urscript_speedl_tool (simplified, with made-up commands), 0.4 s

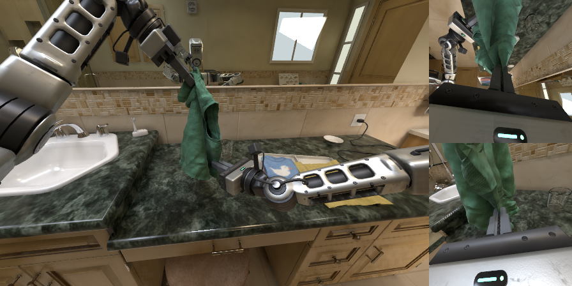R 7 285 389, -67 15 73, 74 -1 68, 2. L -63 37 424, 60 77 23, -10 -21 97, 2. Base. Head -4 28. Camera 462, 0 47 88, 100 0 0

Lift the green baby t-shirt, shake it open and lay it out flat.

right: speedl(in_tool([0.014, 0.021, -0.002, 0.18, -0.23, -0.38]), a=5)
right: rq_move(255)
left: speedl(in_tool([0.021, 0.005, -0.004, -0.01, 0.07, 0.03]), a=5)
left: rq_move(255)
set_base([0.000, 0.000, 0.000])
set_head([0.00, 0.00])
